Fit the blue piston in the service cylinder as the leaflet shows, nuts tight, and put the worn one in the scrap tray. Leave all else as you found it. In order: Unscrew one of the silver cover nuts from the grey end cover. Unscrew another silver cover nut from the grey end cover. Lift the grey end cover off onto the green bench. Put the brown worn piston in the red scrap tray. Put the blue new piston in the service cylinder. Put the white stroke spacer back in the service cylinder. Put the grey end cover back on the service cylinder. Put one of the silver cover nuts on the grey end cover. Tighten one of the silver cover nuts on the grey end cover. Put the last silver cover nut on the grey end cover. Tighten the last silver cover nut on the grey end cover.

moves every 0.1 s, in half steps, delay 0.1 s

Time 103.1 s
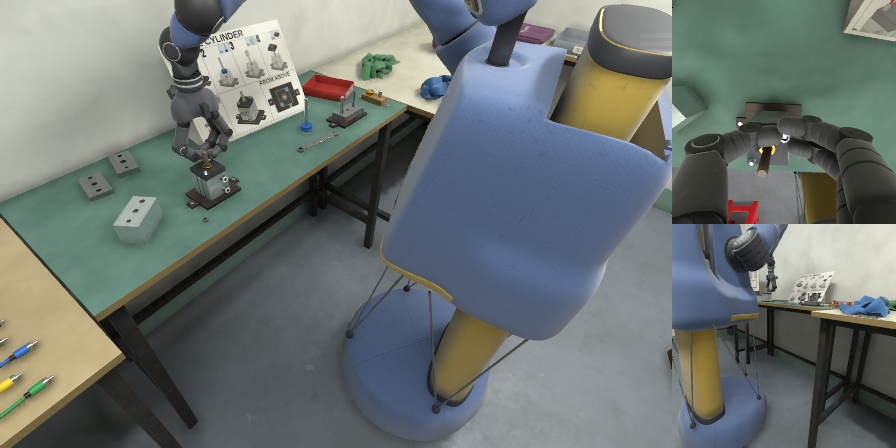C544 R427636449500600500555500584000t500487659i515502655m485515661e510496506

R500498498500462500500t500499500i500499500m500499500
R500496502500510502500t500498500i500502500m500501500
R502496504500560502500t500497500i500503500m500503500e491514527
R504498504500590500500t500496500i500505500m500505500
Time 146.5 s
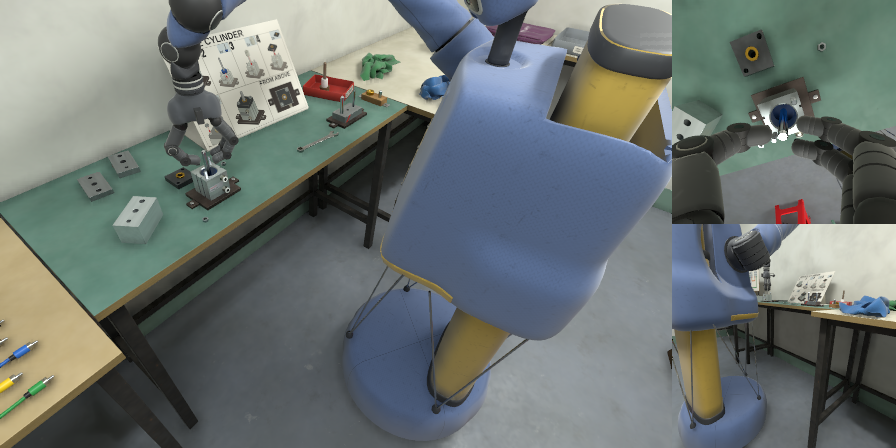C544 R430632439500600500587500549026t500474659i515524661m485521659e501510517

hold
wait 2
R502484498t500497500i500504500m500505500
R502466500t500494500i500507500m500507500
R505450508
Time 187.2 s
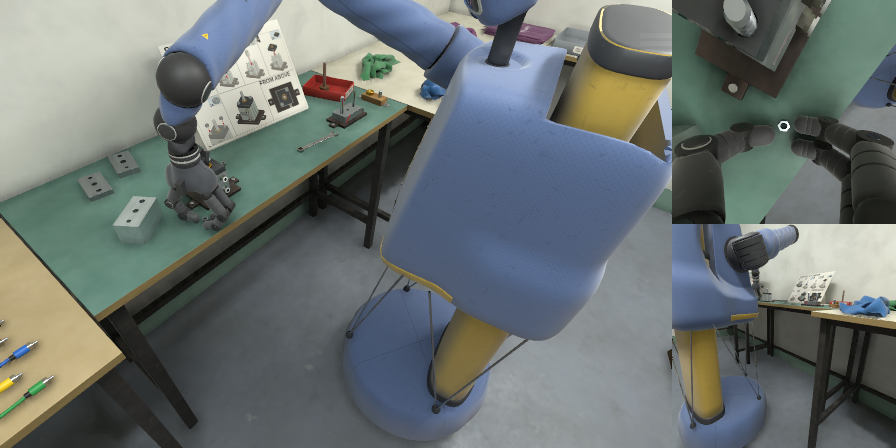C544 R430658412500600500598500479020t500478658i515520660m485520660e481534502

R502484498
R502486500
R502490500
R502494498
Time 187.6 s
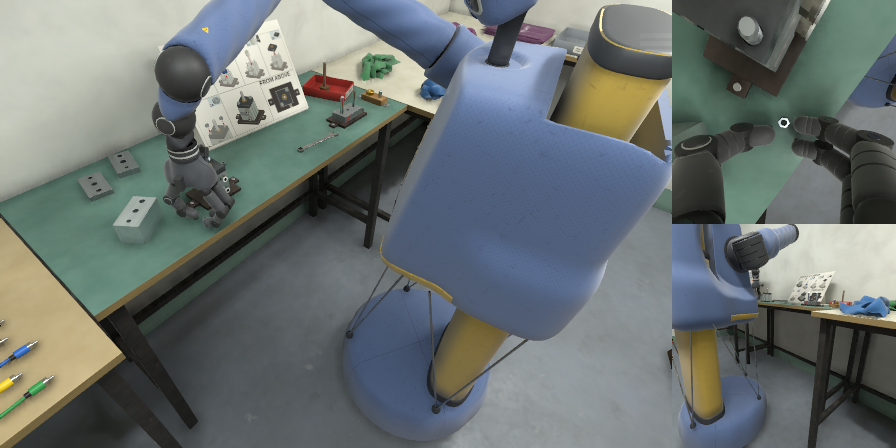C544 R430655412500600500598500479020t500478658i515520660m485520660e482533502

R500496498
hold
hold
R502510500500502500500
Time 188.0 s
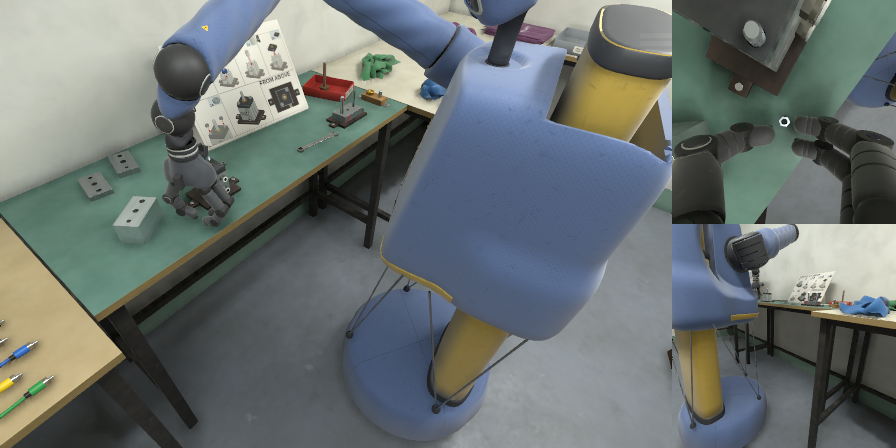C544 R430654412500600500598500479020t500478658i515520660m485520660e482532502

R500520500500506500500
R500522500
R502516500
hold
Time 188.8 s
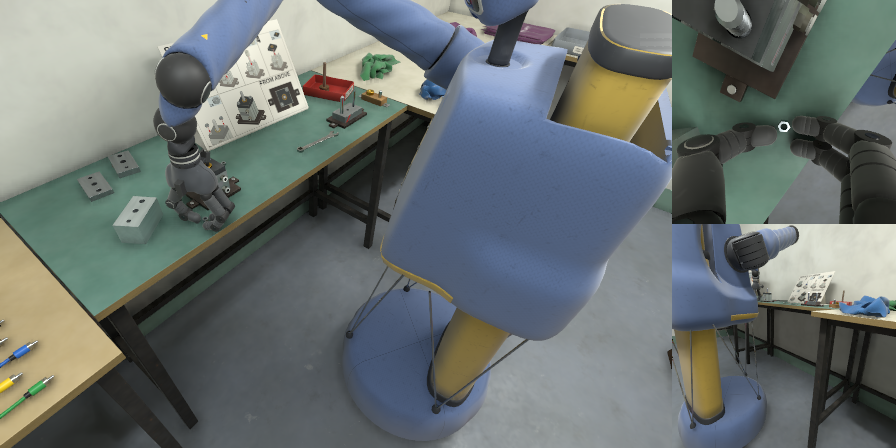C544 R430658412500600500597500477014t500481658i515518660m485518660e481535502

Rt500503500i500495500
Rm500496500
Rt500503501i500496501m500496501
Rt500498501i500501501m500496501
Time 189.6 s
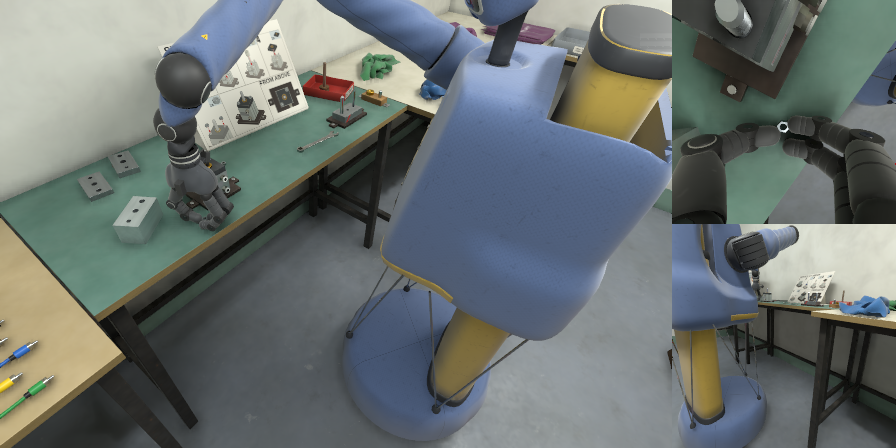C544 R430658412500600500597500477005t500484658i515513659m485509659e481535502

R500500500m500499500
R502492500
R502486500i500497499
R502480500
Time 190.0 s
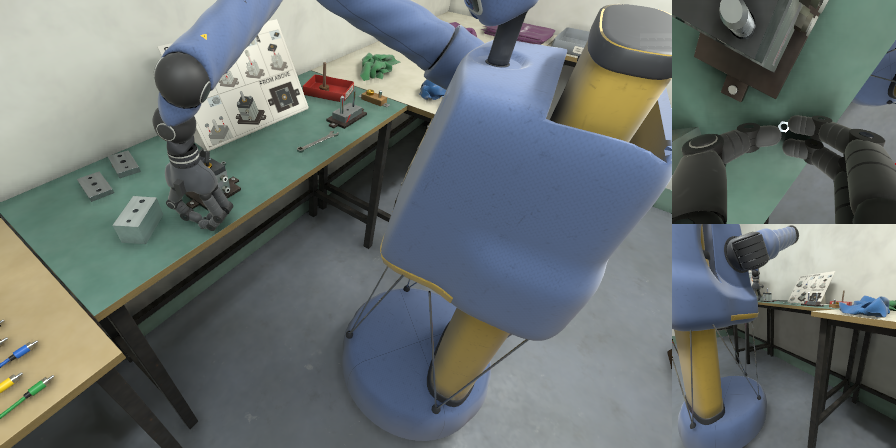C544 R430658412500600500597500477004t500485658i515514660m485509659e481535502

R502476500t500503499i500495498m500499500
R502474498
R502478498
R502488500
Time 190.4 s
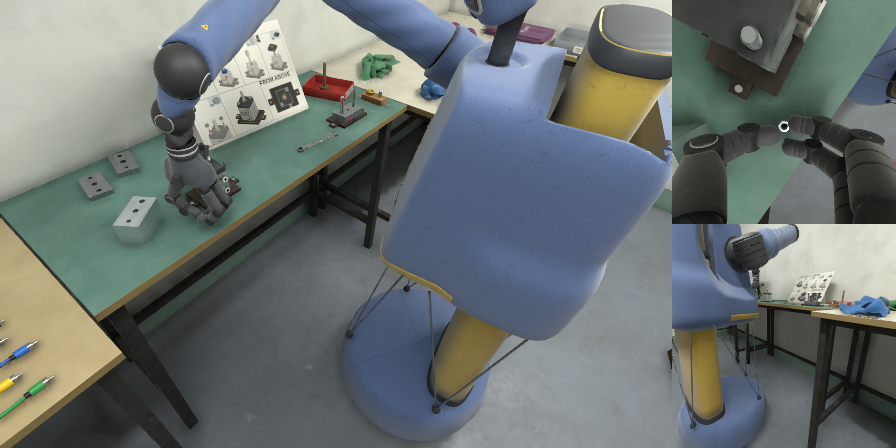C544 R430653412500600500597500477003t500485659i515514661m485508659e482532502

hold
hold
R502484500
R502468504500496500500e512478503
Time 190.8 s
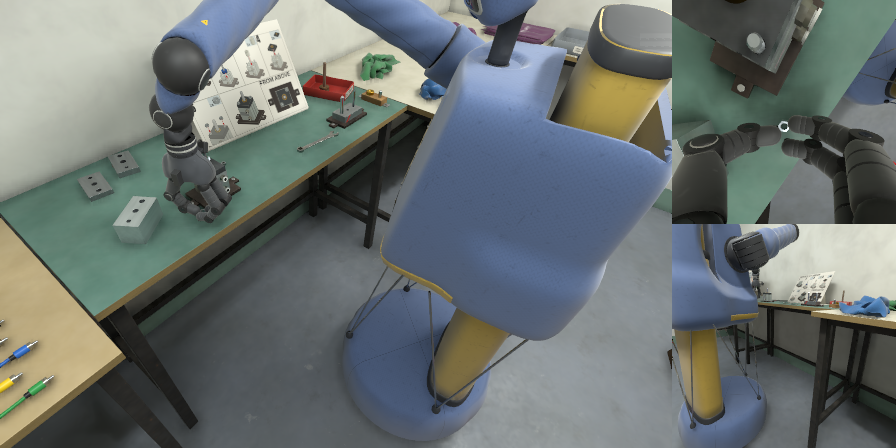C544 R430652412500600500597500477003t500485659i515514661m485508659e482532502

R501452512500478500500
R502440520500458500500
R503444530500440500500
R504452538500428500500
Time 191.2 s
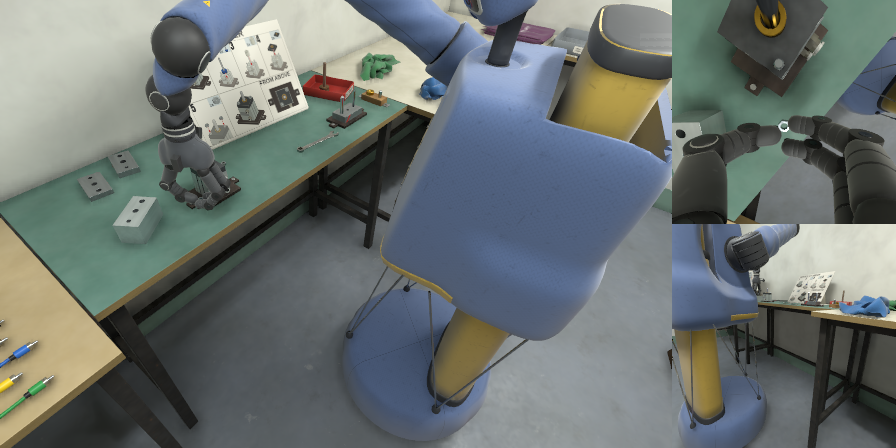C544 R430642415500600500600500494003t500485659i515514661m485508659e487524503

R505458544500424500500
R505460546500426500500e542448518
R507470548502438500500
R505480546502452500500
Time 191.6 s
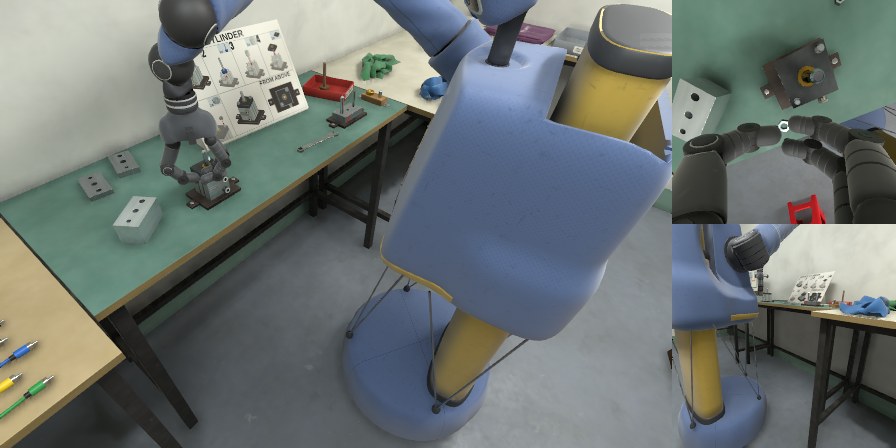C544 R431633424500600500588500548003t500485659i515514661m485508659e496512508

R503500530500474498500
R502514514500492498500
R500512502
hold
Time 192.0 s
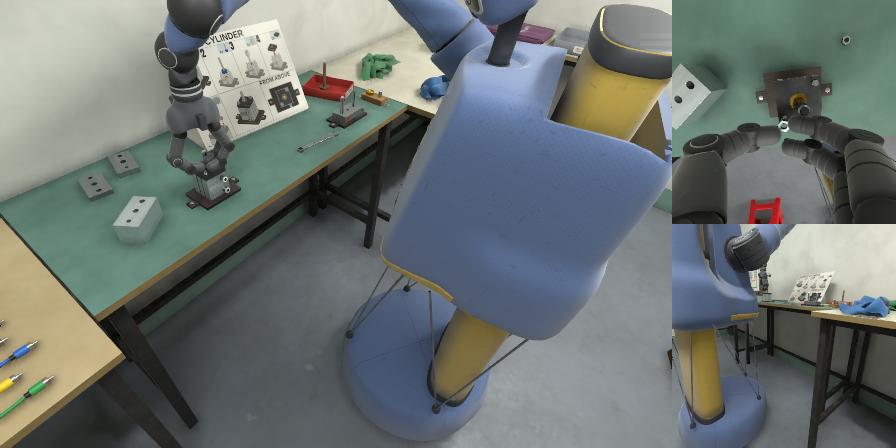C544 R432633431500600500574500567003t500485659i515514661m485508659e500509511

R502498498
hold
hold
R500504498
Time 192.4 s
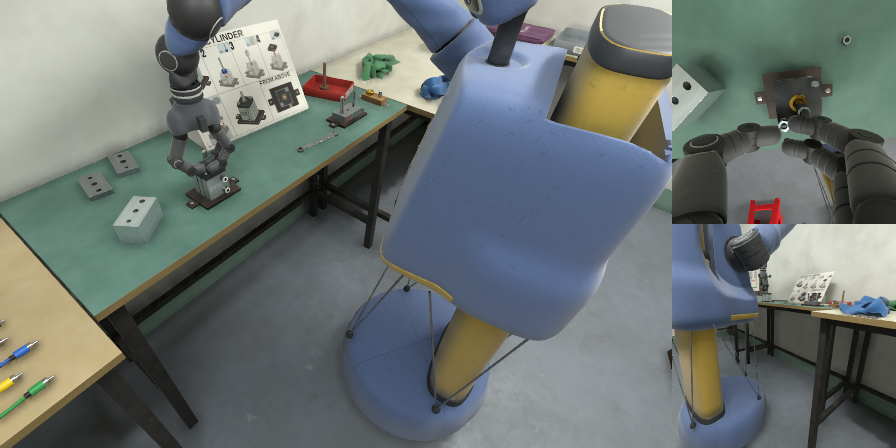C544 R432633431500600500574500567003t500485659i515514661m485508659e500509511

R500508498
R500508498
R502508498500500502500
R502508498
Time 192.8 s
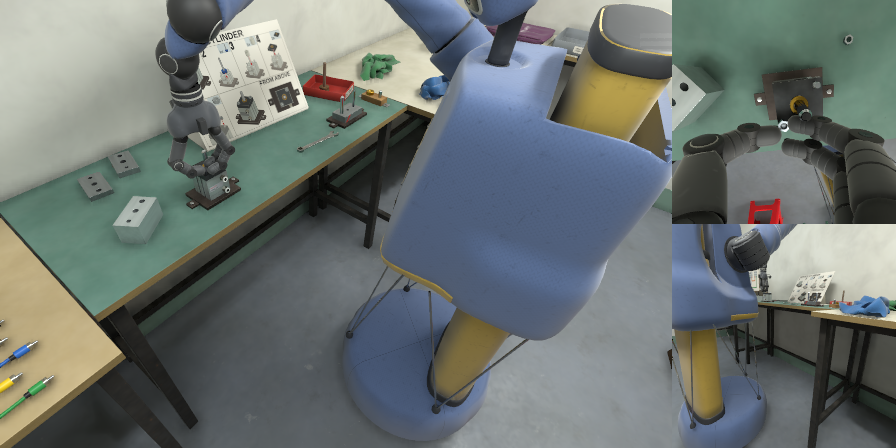C544 R431635432501600500574500567003t500485659i515514661m485508659e499510511

R502506498
R502506498
hold
hold
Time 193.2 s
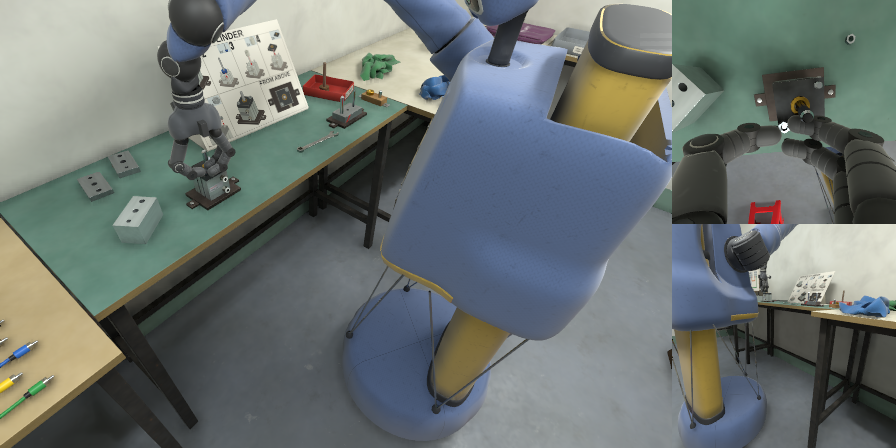C544 R431636431500600500574500567002t500486658i515513660m485508659e499510511

hold
R500500496500538500500t500505498i500494497m500497499
R497500494500576500500t500506497i500493496m500496498
R496500496500588498500e478536517
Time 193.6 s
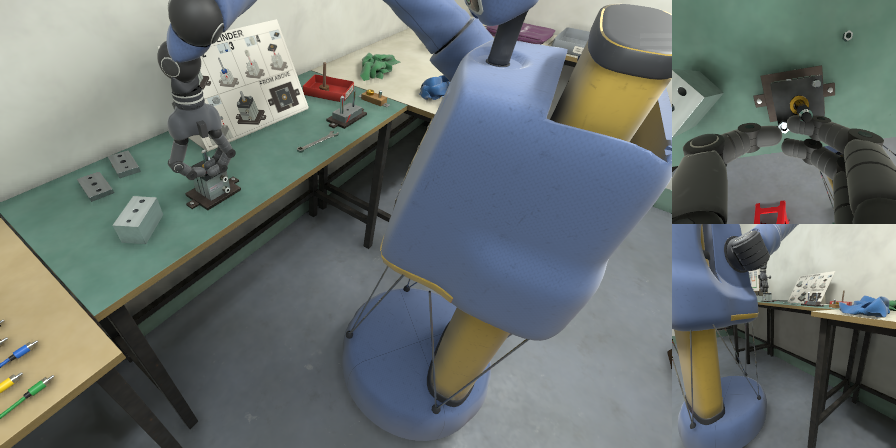C544 R431636431499600500582500557001t500486658i515512660m485508659e498512512

R496500496498590498500i500493497
R496500496500592500500
R496500498500590500500e483532510
R498500498500590500500
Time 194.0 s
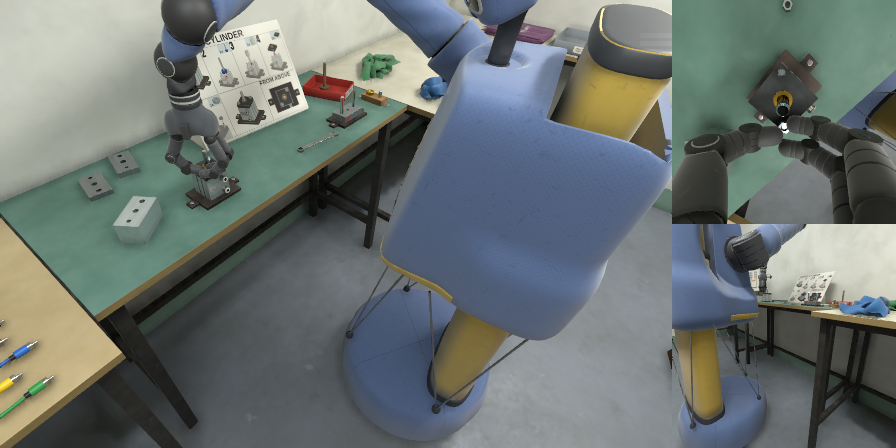C544 R430636431500600500600500493000t500487658i515512659m485504657e493520516

R498500500500590500500
R498500500500592500500
R498500502500586500500t500504498i500495498e487526511
R500498500500556500500t500501499i500498499
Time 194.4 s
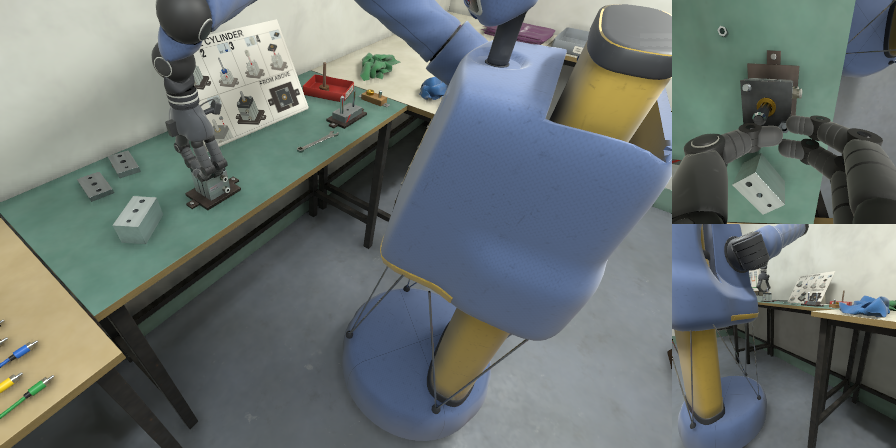C544 R429636431500600500572500431000t500487658i515512659m485504657e490526519

R502496500500518500500t500499500i500501500m500501500e504490496
R504494498500466500500t500498500i500502500m500503500
R508492495502424500500t500497500i500503500m500504500
R508492495502408500500t500496499i500504499m500505500e516466482
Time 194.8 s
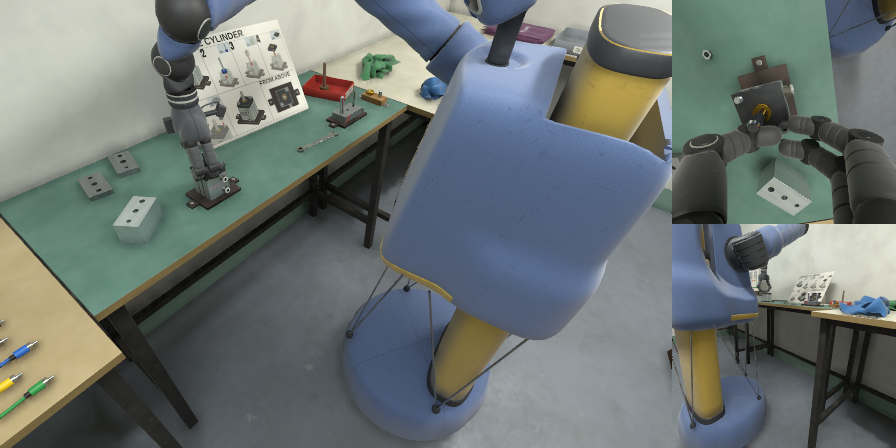C544 R428636432500600500563500422002t500485658i515513660m485505657e491525518

R506496495500406500500i500503500e518466484
R506498495500406500500t500499500m500507501
R506498499500406500500t500500501m500507502
R508496499500406500500t500500501
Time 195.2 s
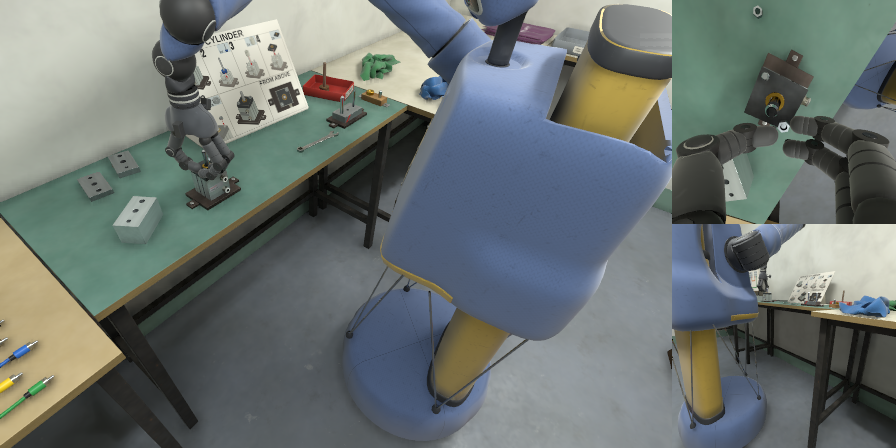C544 R430635431500600500598500482009t500482657i515516659m485511657e495517514

R508498499500404500500t500505501i500497501m500498503e519468486
R506498501500406502500t500506501i500496501m500497502e520466484
R504498502500414500500t500506500i500495500m500496501
R502498502500446500500t500500499i500495500m500495500
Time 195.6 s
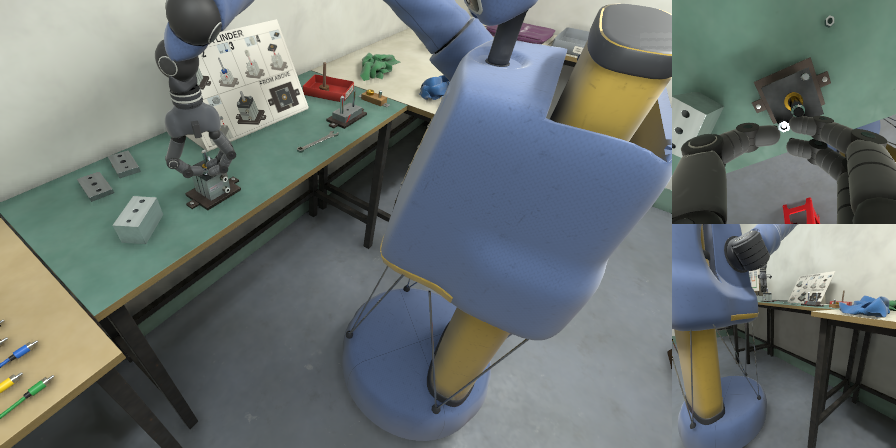C544 R431635431500600500585500552007t500485659i515515660m485513660e499509510

R502500500i500499500m500495500
Rt500502498i500498498m500499499
Rt500505497i500496497m500499498
Rt500508496i500494496m500498497
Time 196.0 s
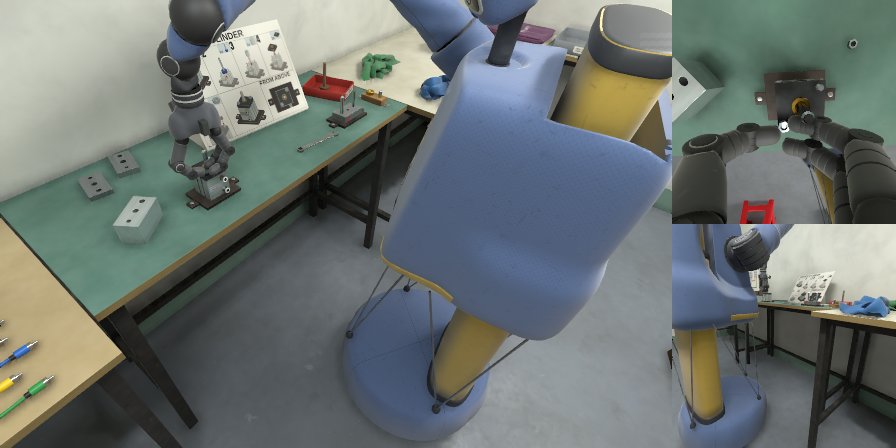C544 R431636432500600500571500571004t500485659i515514661m485509660e500507509

R502498500500500500500
R500498498500522500500t500511494i500490495m500495497
R500498496500562500500t500512493i500489494m500495497
R498498496500590500500t500512493i500488494m500495498e480534518
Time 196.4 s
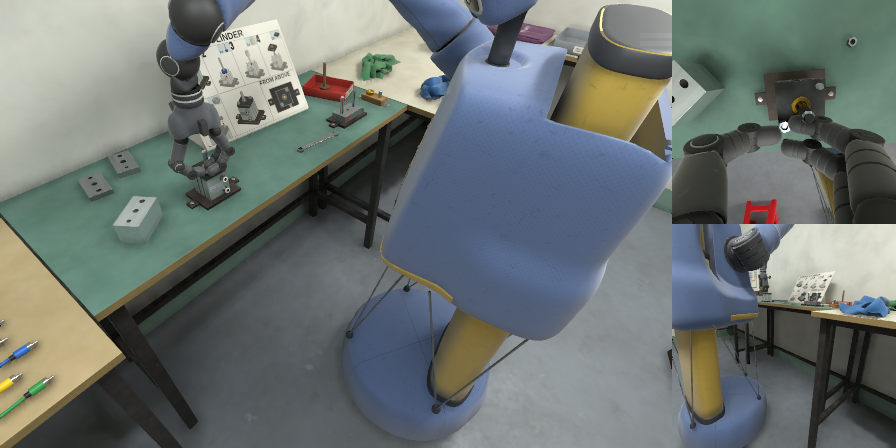C544 R431636431500600500575500566002t500486659i515514661m485506657e500508510

R498500498500598500500t500512493
R498500498500598500500i500487494
R498500498500598500500e478536518
R498500500500598500500i500487493
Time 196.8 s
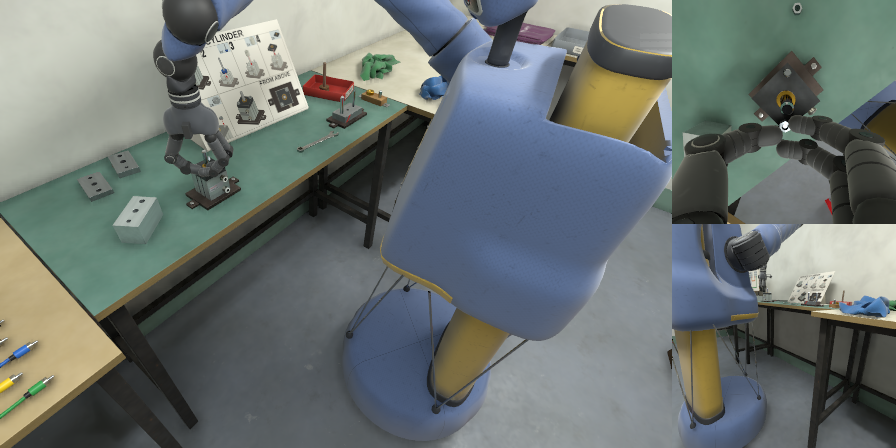C544 R430635431500600500600500501000t500487659i515514661m485502655e495516514

R498500500500598500500
R500500500498598500500e482538518
R500502502498598500500
R502502500500578500500t500506497i500493497e487526509
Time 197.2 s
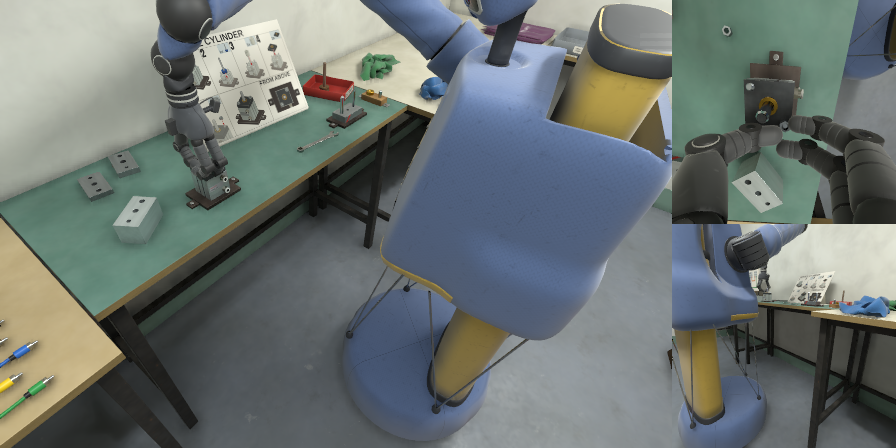C544 R428635432500600500574500432000t500487659i515514661m485502655e492523518

R504500498500540498500t500500501i500499500e498502496
R506500495500490500500t500498500i500502500m500502500
R505498493500440500500t500497500i500504500m500503500e511476487
R505498493500410500500t500496499i500505500m500505500
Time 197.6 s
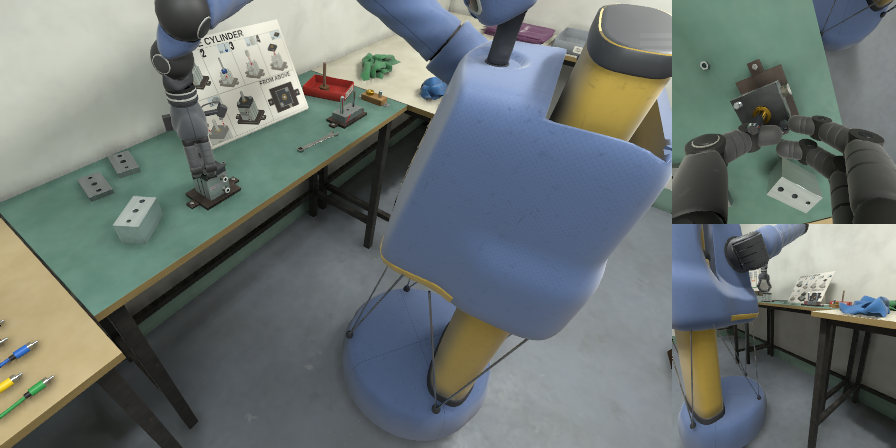C544 R428635432500600500550500414000t500486660i515514661m485502655e491524518

R507498493500400500500t500496500i500504500m500510502
R508498495500400502500t500497499i500500499m500510503
R508498497500402502500m500509503e520464480
R506498499502402500500t500500499m500505503
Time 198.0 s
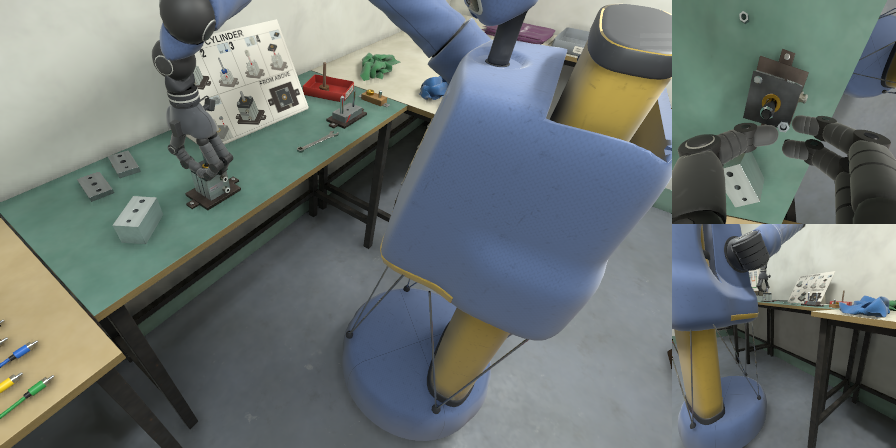C544 R430635431500600500595500469011t500481659i515519661m485511657e495517515

R506496499502400500500m500503502
R506498499500404500500t500506500i500495500m500497501
R506500503500404500500m500496501e520470484
R504500502500424500500i500495500m500496500
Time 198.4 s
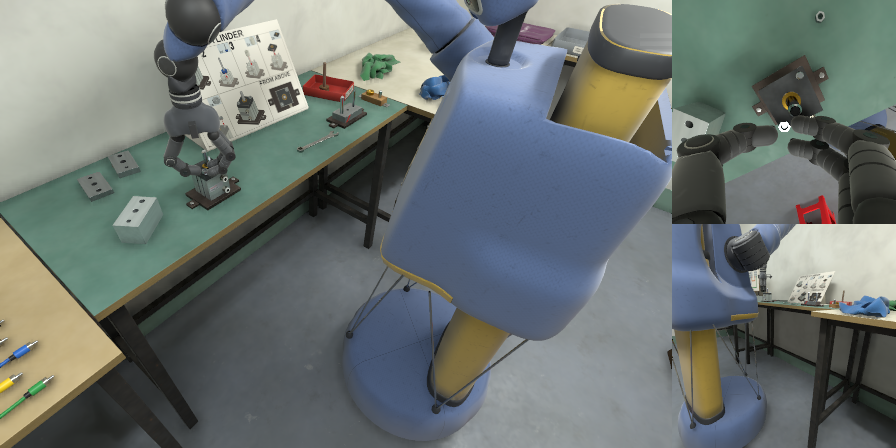C544 R431636431500600500590500543012t500482658i515517660m485515660e500509509

R504496500498466500500t500499500i500495500m500495500
R502498500498492500500i500499500m500495500
Rm500495500
Rt500505497i500496497m500499498
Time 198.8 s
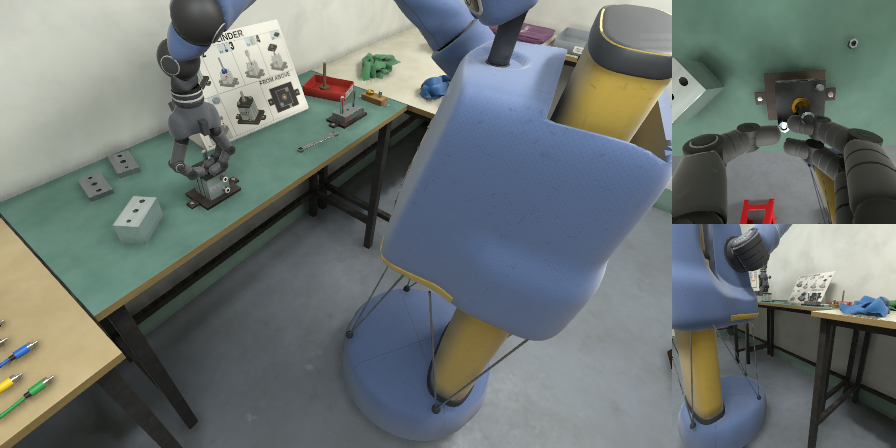C544 R431636432500600500570500571004t500484659i515513661m485510660e502505508

R500498496500524500500t500509495i500492495m500497496
R499498494500564500500t500512493i500489494m500495495
R497498494500590500500t500510494i500490494m500496497e478532517
R498498496500596500500t500511494i500489494m500497499
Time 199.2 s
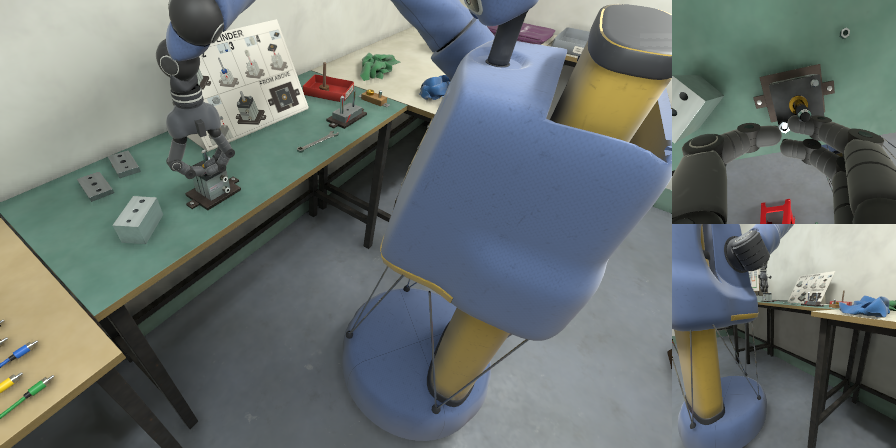C544 R431636431500600500585500553002t500485658i515513661m485506657e500508510

R498500496500598500500
R498500496500596500500t500512493i500487493m500498500e476538517
R498500498500596500500
R498500498500598500500
